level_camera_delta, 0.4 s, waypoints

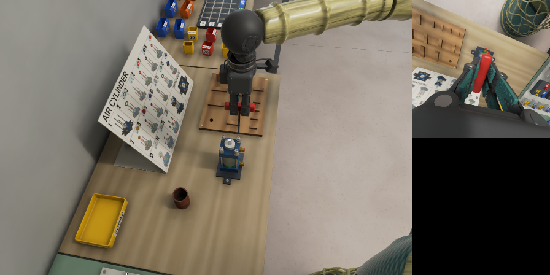R 47 636 529, 0 100 -1, -13 -1 -99, 17. Base. Camera 921, -5 83 56, 100 7 0

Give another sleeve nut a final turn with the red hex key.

R500513501500492500484 B501500500
